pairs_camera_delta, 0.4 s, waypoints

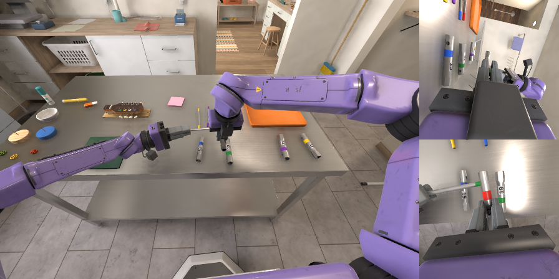R 42 -13 554, -3 45 89, 100 -7 7, 16. L -84 -35 584, 94 -26 23, 0 -66 -75, 7. Camera 521, 0 -66 -75

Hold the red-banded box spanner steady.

R: position x=-1 y=+0 z=+0 rotation rx=+0.0 ry=-0.2 rz=-0.2 grip=-16 | L: position x=+5 y=+0 z=+0 rotation rx=+0.0 ry=-0.1 rz=+0.4 grip=-7
